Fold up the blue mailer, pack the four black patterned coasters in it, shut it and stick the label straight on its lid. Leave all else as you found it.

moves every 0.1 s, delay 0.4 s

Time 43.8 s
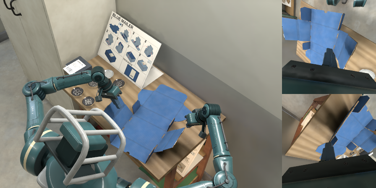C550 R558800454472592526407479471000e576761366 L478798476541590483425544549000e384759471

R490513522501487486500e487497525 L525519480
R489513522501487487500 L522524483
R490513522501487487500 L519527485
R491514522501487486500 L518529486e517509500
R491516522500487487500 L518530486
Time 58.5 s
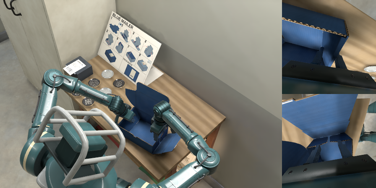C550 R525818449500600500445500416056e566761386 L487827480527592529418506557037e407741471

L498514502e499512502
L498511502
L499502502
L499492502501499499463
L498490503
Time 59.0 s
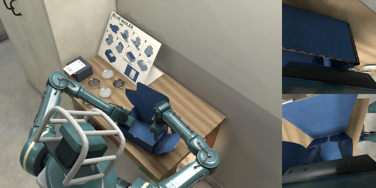C550 R525818449500600500445500416056e566761386 L487832481527587541417500555037e409746472

L497494504
L496499504
R500503500 L495501504
R502489498 L497500503
R505473495500501500504 L497498504
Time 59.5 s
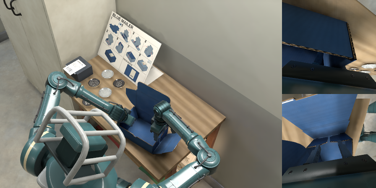C550 R525818449500600500445500416056e566761386 L486830481527587541416500555026e407745472

R506472494501506503500
R507481494501513505500e508491487 L500500500
R508488493500516506500
R509489492501516507500 L500502500500500500506
R510489490501516507500 L499508500
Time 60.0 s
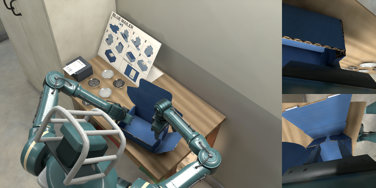C550 R526810448500600501444500417060e568758383 L484830483527587542416500554009e405745472

R512490490501516507500 L500514500
R512490491501516507500 L499517500
R512491491500516506500 L498523500e503511502
R512491492500516506500 L498524500e503512502
R513491493501517507500 L498524501e503513502
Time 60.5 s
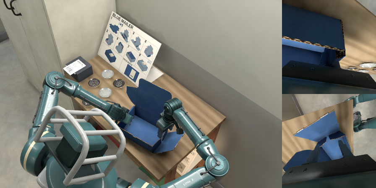C550 R531803443488599504422493438060e573756373 L484831483527587542416500555009e405746473

R513491493501516507500 L498523501e502513502
R513491493501515506500 Le502512502
R511493494500513505500
R508495496500510504500
R505498499500506503500
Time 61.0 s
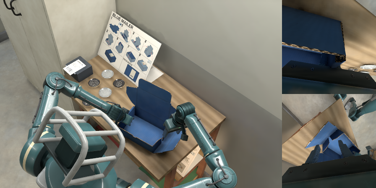C550 R538797437479597512408484465060e578756361 L484832483526587541416500555009e406747473

hold
hold
R501501503
hold
hold
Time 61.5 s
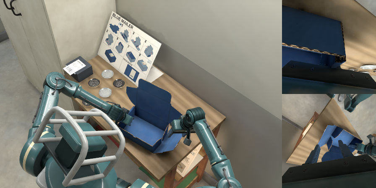C550 R542794434474595517404477483060e579756355 L484832483526587541416500555009e406747473

R505503501499503502500 L498511501
R509506499498507505500 L498501501
R511507497498511507500 L498499501
R512507496498513508500
R514509495497514509500
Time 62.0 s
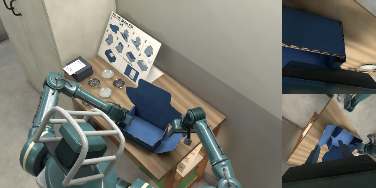C550 R542794434474595517404477483060e579757355 L484832483526587541416500555009e406747473

R516510495497514509500 L500501500500501500515
R515510496498514509500 L500501500500500500506
R515509496498514509500 L500502500
R514509496497514509500 L500510500
R514509496497514509500 L500517500e505508501
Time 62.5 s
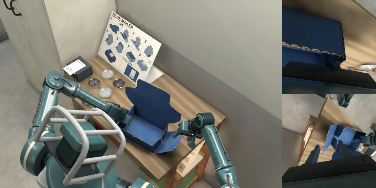C550 R548798433466592519407464504060e580759349 L484832483527587541416500554009e405747473

R514511497498514509500 L499517501
R512513499498513509500 L499516501501500500492
R510516500498510507500 L499512501
R507520500498507505500 L500508501
R504520501499504502500
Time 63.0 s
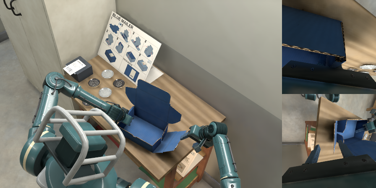C550 R556802430457586526419450530060e581762341 L484832483527587541416500554015e405747473

R500516502e500501500
R499510502
hold
hold
hold
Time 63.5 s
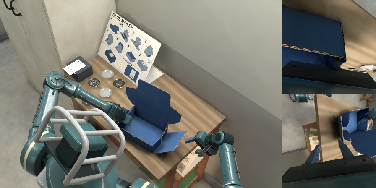C550 R561812429452582531431443545060e580766337 L484832483526588540416500555009e406747473

hold
hold
R500501501
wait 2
R490509507500501501500
R480513513500502501500
R476501516
R475484517
R474480519
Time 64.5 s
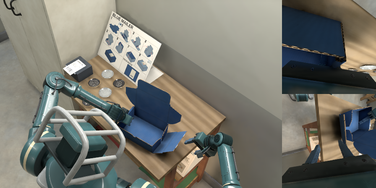C550 R560814430452582531431443545060e580766338 L484832483526588540416500555009e406747473

R472483520
R470488521e498494524
R468493522e497494525
R466500523
R466508524500500501497
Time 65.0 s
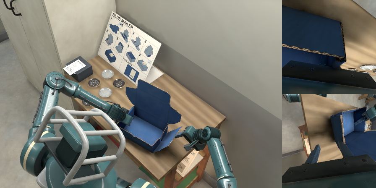C550 R546810439452582532432443546060e580766348 L484832483526588540416500555009e406747473

R472518521
R479525516500500500503 L500508501502500499500
R487522509496500494500
R494516505491500488500
R496511504489499485500
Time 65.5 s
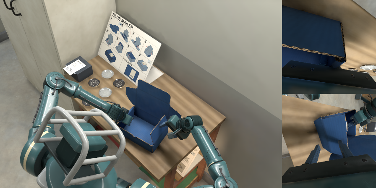C550 R528810451452582532433442546057e577766363 L484832483526588540416500555009e406747473

R497511503490500484496e488484527
R498513502497501483500
R500515502504501483491
R501517502507501483500
R501517503507501484492 L501507501
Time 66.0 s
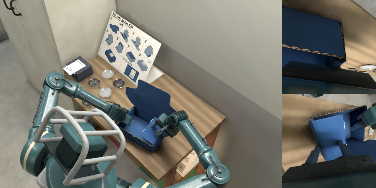C550 R522818455467592521424461552061e572763377 L484832483526588540416500555009e406747473

R502518503507502484500 L501503501
R502518504508503484490 L501499501
R503516502508503484500 L501498501
R503516501507503486500
R503519502506503490500
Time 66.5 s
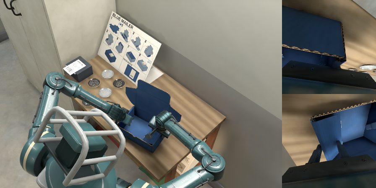C550 R524824455500596529416484552045e569759381 L484832483526588540416499554009e406746473

R502521501504502494500e494509508 L502499500502501498540
R501518500502501497500e496507505 L502499500501501499540
R501515499e498507502 L501501501501500499540
R501516499 L500502501501500499540
R501514499 L500502501500500500540
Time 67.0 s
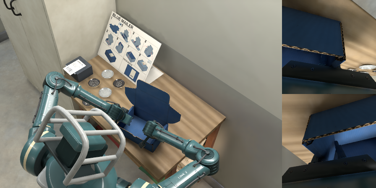C550 R525831456525588540417498555036e566761386 L483832483526588541416499554009e405746473

R501504500 L500502501500500500540
R501494500501500499490 L500499501500500500540
R502492499502501498464 L499488500500500500534
R504494498 L498476498
R506499497 L498470496498500502500e494479495
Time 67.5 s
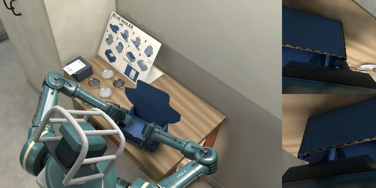C550 R526833456526588540417499555036e565761387 L484832483527587541416500555051e405746473

R506501497 L498470496494500505500e496478494
R505500498 L498477497490500507500e500484495
R503499499 L498486498487500509500
R502499499 L499489498486500510500
L498490497485500510500
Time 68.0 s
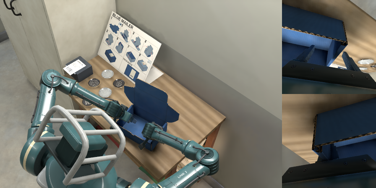C550 R527831455528587541417500556009e567761385 L483821482525589539416500555094e402738471

L497491497485500510500
R500501500500500501506 L495492500486500509500
R500508500e500500501 L486492507489498507500
R500514500 L476493514493496505500
R500518499 L467497522497494502500e476500500
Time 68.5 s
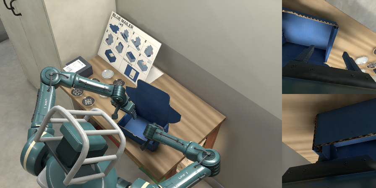C550 R529831454528587541417500556009e567761384 L482813480511598517417499555094e405736470

R501523498 L461502528499493501500e468501499
R501524498 L458504530500493500500e466503498
R501524498 L459505530500494500500
L460504530500494501500
L459504531500493501500
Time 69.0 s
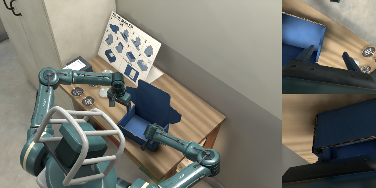C550 R529832455527587541417500556010e567761384 L470809487500600500413500549094e397738470

L459503531500493500500
L459504530500493500500e478503494
L459505529500493501500
L462508529500493501500
L473520521500495501500
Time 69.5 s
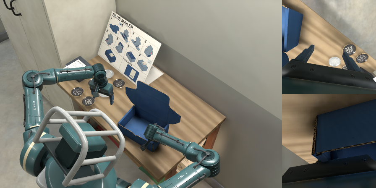C550 R529833454527588540417499556010e567761384 L446811503500600500408500538094e380742468

L485530513
L494529507500499500500
L499521503
L501511501
L502504501
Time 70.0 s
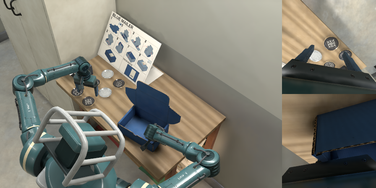C550 R529833454527588540417499556009e567761384 L427817515500600500404500528094e373747467

hold
hold
hold
hold
L502502502
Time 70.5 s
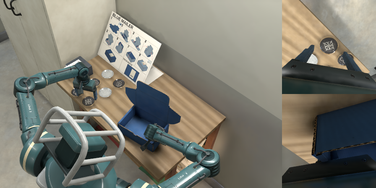C550 R529833454527588540417499556009e567761384 L425825516500600500404500527094e373749467

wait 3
R501512499 L501513501
R501503499 L501524500e503506502
R501501499 L500523499e505504503
R501500499 L500516499e503505502
L500510500e503503502
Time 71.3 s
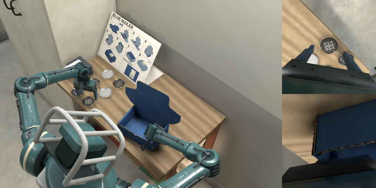C550 R529833454527588540417499556009e567761384 L426827516500600500404500527094e374750467

L500506500e501503501
L500502500e500501500
hold
hold
R500502500501499499521 L500501500500500500466
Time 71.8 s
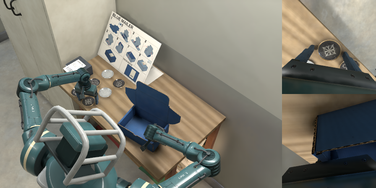C550 R529832454527587540417500556009e567761384 L426835516500600500404500527094e375752468

hold
hold
hold
hold
hold
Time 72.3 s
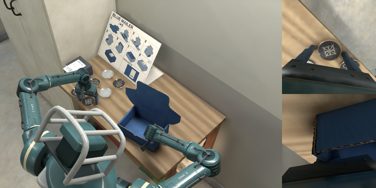C550 R529832454528587541417500556025e567761384 L426835516500600500404500527084e375752468

R500504500 L500499500
R501511500 L500489500
R501518500 L501476500
R501519499 L502463499
R501516499 L506457497
R501503498 L518462490499502501500e504482498
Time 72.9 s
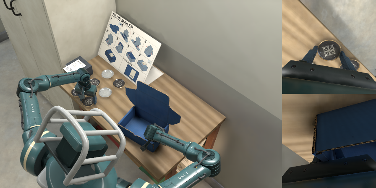C550 R529832454527587541417500556030e567761384 L426834516500600500404500527071e375751468

R500488497 L529473482499504501500e511484501
R498470497501500499500 L537485476500505500500e516487503
R498459497499500501500 L540494472500505500500
R497468497493501505500 L541498472500505500500
R498482498488501508500 L542499472500505500500
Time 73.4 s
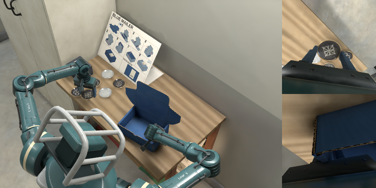C550 R528832454526588539417500556030e568760383 L431815513499600500404500529071e375743467

R497488499486500510500 L542500472500505499500
R497488498485500511500e496493505 L541500471499505499500e530494504
R498487498485500511500 L541499471499505500500e533494503
R499486498486500511470 L542498472500506500500e534496502
R502481497490500511500 L541499472500506500500e535496500
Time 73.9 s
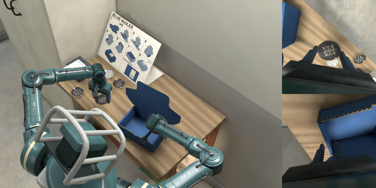C550 R527818452521593530417500556030e568753382 L451812499499600500407499537071e385740469

R506474496496500512500 L541499472500505499500e536496498
R513466495503500514500 L542499471500505499500e537498497
R518460494509500515500 L541499471500505500500e538500495
R520458493511500515500 L541499472500505500500e539502493
R520457493511500515500 L540499473500505500500e538500490
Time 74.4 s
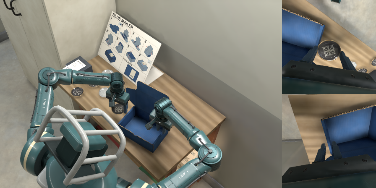C550 R527808451498600504418496557014e567750382 L477811482499600500412499547071e408737470

R521457493510500514500 L531499478500504499500
R520457493510500514500 L521499485500503499500
R518460494510500514500 L510500493
R517465494508500512500
R513474495506500509500
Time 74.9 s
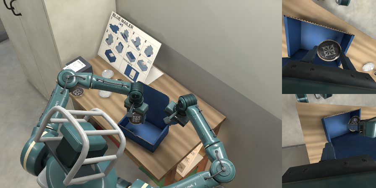C550 R536788448472594519423467554000e575749367 L497810468499600500416499555071e425737467

R508482498504500506500 L500500501
R504491499502500503500
R501498500501500501500
hold
hold
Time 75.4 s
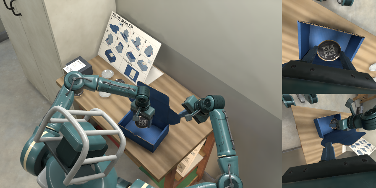C550 R546766444451580534434440546000e578750356 L503810464500600500418500557071e430738465

hold
hold
L499499499
R499500499
hold
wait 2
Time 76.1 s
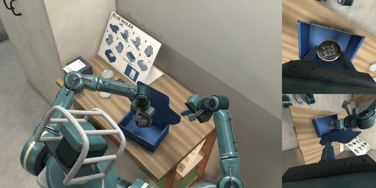C550 R547765444449579535435438545000e579751356 L503810464500600500418500557071e430738465

L500516499500499500500
L500533497
L500546498e508520502
L500548499
L500535500
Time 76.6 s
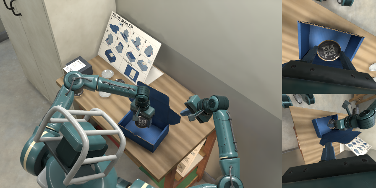C550 R547765444449579535435438545000e579751355 L503813464500600500417500557071e431739466

L500520500
R500500500 L500509500
L500504500500500500515
L500502500
hold
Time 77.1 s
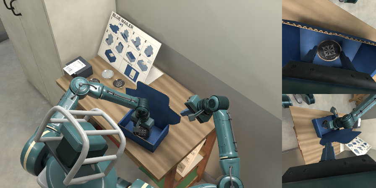C550 R547765444449579535435438545000e579751355 L503833463500600500417500556071e434749467

hold
L500498500
L500486500
L500473500
L498460501e492478499
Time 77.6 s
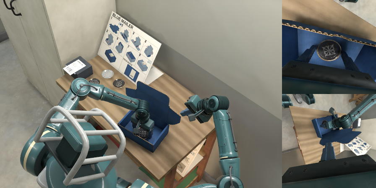C550 R547765444449579535435438545000e579751355 L503834463500600500417500556086e434750467

L495454504500500500508e489473498
L484460512
L472472521
L463486528
L460497531e461498508
